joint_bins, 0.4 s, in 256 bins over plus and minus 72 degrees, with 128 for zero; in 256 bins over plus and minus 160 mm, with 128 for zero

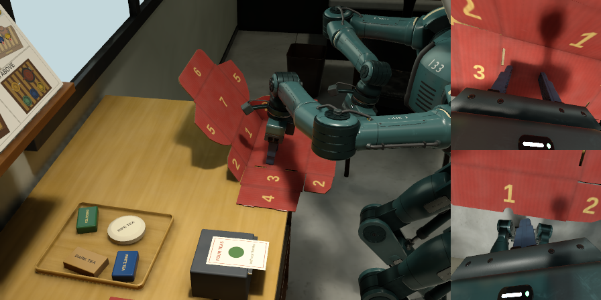R joints 88 20 -95 134 -111 89 96, 298 -19 813, 27 8 -96, 31 -95 1, 0. L joints 95 26 -100 96 -93 79 -112, 487 76 816, 13 0 -99, -4 -100 0, 55. Torso joints 265. Base. Camera 357 1251 1644, 18 -80 -57, -98 -20 -3

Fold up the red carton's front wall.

120 127 105 131 82 126 143 0 128 128 128 128 128 128 128 128 129 128 128 128
